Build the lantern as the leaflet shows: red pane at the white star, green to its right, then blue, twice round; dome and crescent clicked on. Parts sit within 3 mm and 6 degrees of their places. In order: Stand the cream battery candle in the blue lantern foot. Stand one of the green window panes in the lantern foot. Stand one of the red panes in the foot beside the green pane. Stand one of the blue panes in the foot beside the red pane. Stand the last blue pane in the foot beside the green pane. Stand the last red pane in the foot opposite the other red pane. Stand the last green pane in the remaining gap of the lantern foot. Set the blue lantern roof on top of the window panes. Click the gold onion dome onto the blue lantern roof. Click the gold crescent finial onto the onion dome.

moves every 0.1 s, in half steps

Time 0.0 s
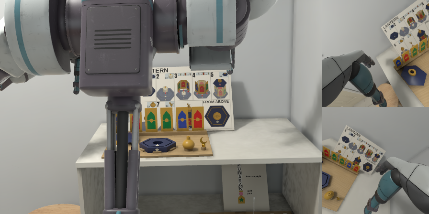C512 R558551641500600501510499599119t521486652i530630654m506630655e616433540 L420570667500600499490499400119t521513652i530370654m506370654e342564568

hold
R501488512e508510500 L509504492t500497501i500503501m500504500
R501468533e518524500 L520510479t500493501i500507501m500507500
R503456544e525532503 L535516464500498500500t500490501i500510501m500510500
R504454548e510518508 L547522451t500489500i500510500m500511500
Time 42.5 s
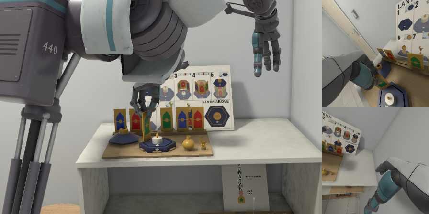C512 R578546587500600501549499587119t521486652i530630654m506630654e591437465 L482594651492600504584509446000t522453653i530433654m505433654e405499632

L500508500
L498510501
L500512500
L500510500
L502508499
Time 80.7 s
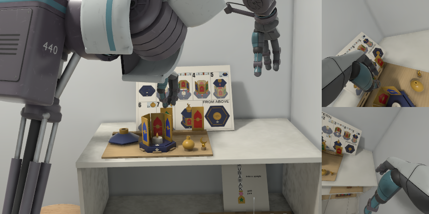C512 R578546587500600501549499587119t521486652i530630654m506630654e591436465 L505586661504600507439508421018t522461654i529423655m505424655e374496628

L570504563502460499500e603508516
L571504564502460499500
L571500564502458499500
L570502563503458500500e611514503
L569500561503460500500e615508498
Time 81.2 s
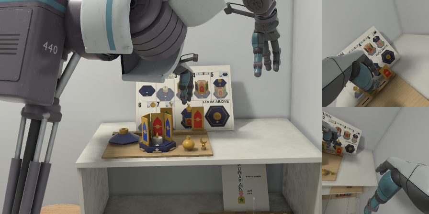C512 R578546587500600501549499587119t521486652i530630654m506630654e591436465 L521586675502600507468508406018t522461654i529423655m505424655e400499632

L565502559503462500500
L559508554502466499500
L544518540502472499500
L526526526502478499500
L510524510503486500500
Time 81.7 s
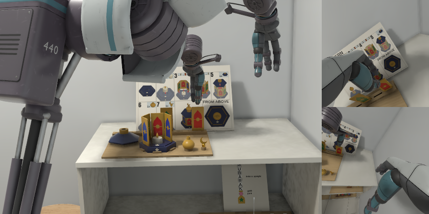C512 R578546587500600501549499587119t521486652i530630654m506630654e591436465 L534590687501600507495507400017t522461654i529423655m505424655e422504630

hold
hold
hold
L500514497e504500499
L502526496
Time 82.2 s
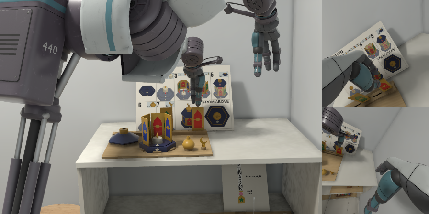C512 R578546587500600501549499587119t521486652i530630654m506630654e591436465 L534592687500600509497509400017t522461654i529423655m505424655e424505630

L502534496500502500500
L500534497t500498500i500502500m500502500
L499530498t500494500i500505500m500505500
L500522500i500506500m500505500
L500512500t500494500i500506500m500506500
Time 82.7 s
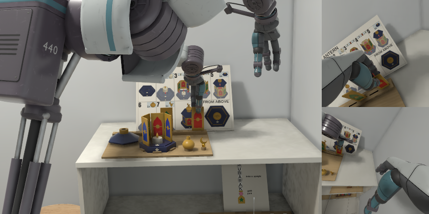C512 R578546587500600501549499587119t521486652i530630654m506630654e591436465 L534599686500600509496509400008t522456654i529428655m505428655e425509629

Lt500495500i500506500m500506500
L500500500t500495500i500506500m500506500
Lt500499500m500502500
Lt500494497i500503498m501501498
Lt501488496i500506497m501503498
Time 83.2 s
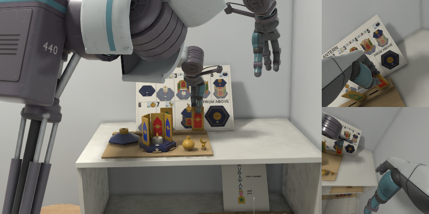C512 R578546587500600501549499587119t521486652i530630654m506630654e591436465 L534600686500600509496509400001t522453653i529433655m506432654e425510629

Lt501484494i500507496m501504497
Lt501486495i500508497
Lm500505498
L500496500t501487496i500509497
L500480500e500484500
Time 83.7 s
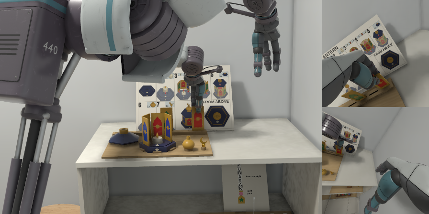C512 R578546587500600501549499587119t521486652i530630654m506630654e591436465 L534599686500600509496509400000t522452653i530432654m506432654e425509629

L499460496e494472502
L501444477e490464503
L496442454e481464504
L487444428e474460504
L474454413e462464505
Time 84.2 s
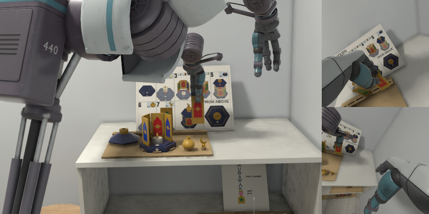C512 R578546587500600501549499587119t521486652i530630654m506630654e591436465 L533586676501600509496509400000t522452653i530433654m506432654e421501630

L460476401e462474505
L451490399e459482505
L448502397e456488505
L446502398e461492504
L446502398e465496503
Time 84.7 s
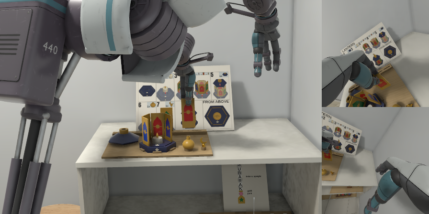C512 R578546587500600501549499587119t521486652i530630654m506630654e591436465 L521584650501600510496510401000t522452653i530433654m506432654e410496631

L444500400e471494501
L437502403e468494501
L429502409e466496500
L420508420497498502500e454502501
L415514438e448506500
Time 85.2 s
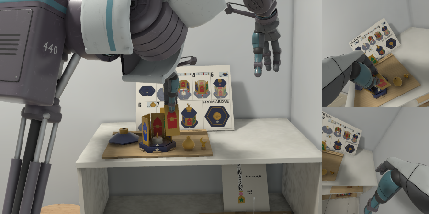C512 R578546587500600501549499587119t521486652i530630654m506630654e591437465 L504584627501600509497509400000t522452653i530433654m506432654e400495631

L421524476e440510499
L435536510e442516498
L459536532
L482532533
L495520521
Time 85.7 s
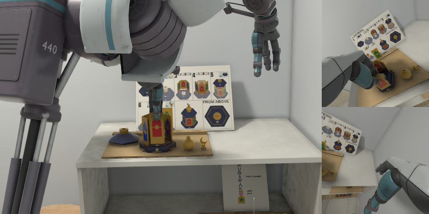C512 R578546587500600501549499587119t521486652i530630654m506630654e591436465 L492592630500600508497508400000t522452653i530433654m506432654e388499631

hold
L500500500
hold
hold
L501502504501502502500
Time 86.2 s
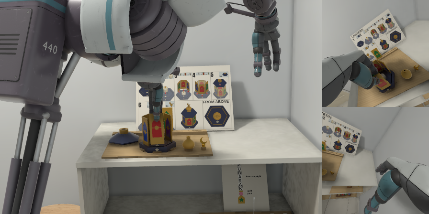C512 R578546587500600501549499587119t521486652i530630654m506630654e591436465 L492592630500600509497509400000t522452653i530433654m506432654e388499631

L500506507
L500506507503504500500
L498506504503504500500
L498506501
L498510501t502487496
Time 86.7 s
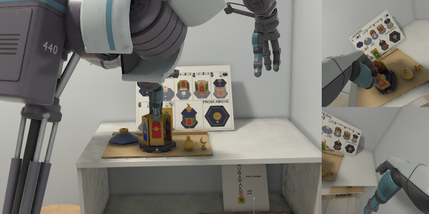C512 R578546587500600501549499587119t521486652i530630654m506630654e591436465 L492594632500599510494510401000t522452653i530433654m506432654e387500631

L500512500
L500512500
L500512500e506500501
L500512500
L500512500
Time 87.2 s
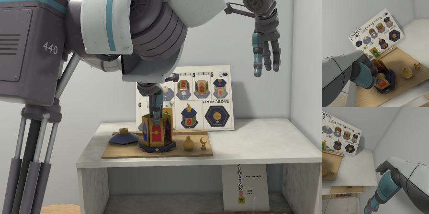C512 R578546587500600501549499587119t521486652i530630654m506630654e591436465 L492597632500599510494510401000t522452653i530432654m506432654e388501631

L500510500
hold
L500502500
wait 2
L500502500500504500500
L500502500500506500500t502490497i499507498m500504498
